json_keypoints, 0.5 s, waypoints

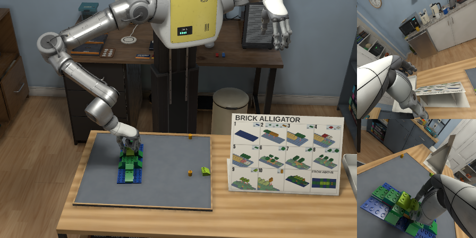R 424 -396 73, 2 0 -100, 34 94 1, 14, tips 15 30 134, 17 71 135, 7 49 68, -11 47 60. L 577 97 553, 0 0 -100, -100 0 0, 104, tips 9 10 133, 25 -112 135, 6 -113 135, -11 -113 131. Base. Camera 1781 -710 1222, -76 29 -58, 36 93 1
{"right": {"points": [421.8, -396.3, 192.9, 418.3, -411.8, 72.8, 429.9, -380.1, 73.1], "thumb": [15.2, 30.0, 133.8], "index": [17.2, 71.3, 134.9], "middle": [6.8, 48.6, 67.7], "ring": [-11.5, 46.6, 60.3]}, "left": {"points": [576.8, 96.7, 672.5, 514.8, 96.7, 552.6, 638.5, 96.9, 552.4], "thumb": [8.8, 9.9, 133.1], "index": [24.9, -112.5, 134.8], "middle": [6.5, -112.6, 135.3], "ring": [-11.4, -113.1, 131.3]}, "base": [0.0, 0.0, 0.000]}

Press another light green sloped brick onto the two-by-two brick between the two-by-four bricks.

{"right": {"points": [421.8, -396.6, 181.8, 420.2, -405.8, 61.7, 427.2, -386.6, 61.9], "thumb": [17.8, 56.9, 124.1], "index": [20.7, 45.6, 125.5], "middle": [6.9, 49.1, 68.0], "ring": [-11.5, 46.7, 60.3]}, "left": {"points": [577.9, 97.0, 672.0, 515.8, 96.9, 552.1, 639.5, 97.0, 551.9]}}
